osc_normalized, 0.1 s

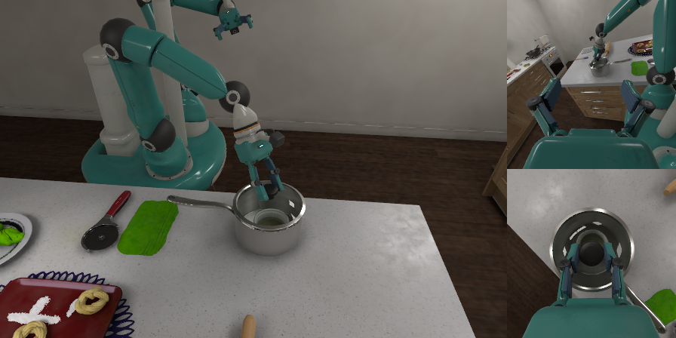R 421 -450 144, 39 -34 -85, -64 -77 1, 39. L 267 90 366, 28 -96 -10, -92 -23 -32, 96. Camera 442 -1095 677, -8 80 -59, 100 10 0

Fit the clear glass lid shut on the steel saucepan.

[0.002, 0.000, -0.013, 0.000, 0.000, 0.000, 1.00, 0.000, 0.000, 0.000, 0.000, 0.000, 0.000, -1.00]
